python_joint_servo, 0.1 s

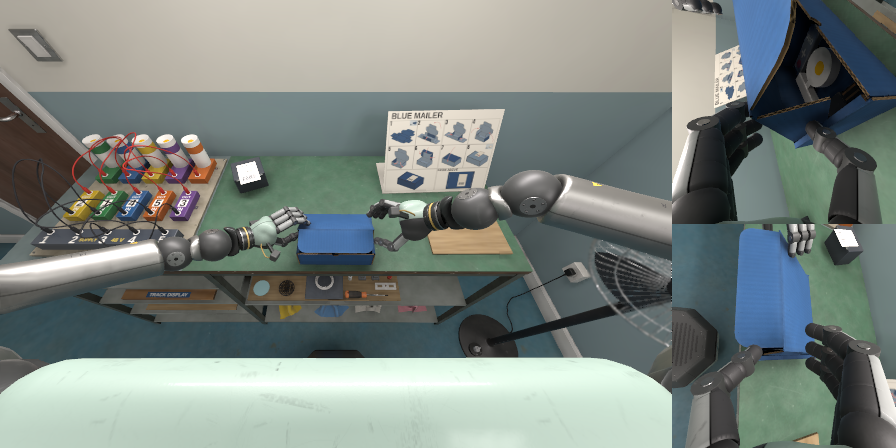R joints 77 69 -89 133 -41 -9 136, 463 -113 192, 33 61 -72, 91 2 42, 50, tips 0 -35 145, 23 33 146, 0 33 147, -23 33 146. L joints 56 67 -96 117 3 1 60, 512 110 125, 50 -78 -39, -23 31 -92, 50, tips 0 35 145, 23 -32 146, 0 -33 146, -23 -33 146. Torso joints 783. Base. Head 0 54. Camera 126 0 680, 58 0 -81, 0 -100 0
right.servo_j([1.350, 1.199, -1.549, 2.321, -0.715, -0.157, 2.379])
right.gripper.move(0.050)
right.move_thumb(0.000, -0.035, 0.145)
right.move_index(0.023, 0.033, 0.146)
right.move_middle(0.000, 0.033, 0.147)
right.move_ring(-0.023, 0.033, 0.146)
left.servo_j([0.971, 1.178, -1.677, 2.050, 0.055, 0.019, 1.054])
left.gripper.move(0.050)
left.move_thumb(0.000, 0.035, 0.145)
left.move_index(0.023, -0.032, 0.146)
left.move_middle(0.000, -0.033, 0.146)
left.move_ring(-0.023, -0.033, 0.146)
torso.move(0.783)
base.move(0.000, 0.000, 0.000)
head.move(-0.001, 0.949)

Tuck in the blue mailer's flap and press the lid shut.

right.servo_j([1.396, 1.058, -1.524, 2.321, -0.839, -0.202, 2.595])
right.gripper.move(0.051)
right.move_index(0.023, 0.032, 0.146)
right.move_middle(0.000, 0.033, 0.146)
left.servo_j([0.970, 1.178, -1.677, 2.048, 0.056, 0.022, 1.052])
left.gripper.move(0.049)
left.move_index(0.023, -0.028, 0.145)
left.move_middle(0.000, -0.032, 0.146)
left.move_ring(-0.023, -0.032, 0.147)
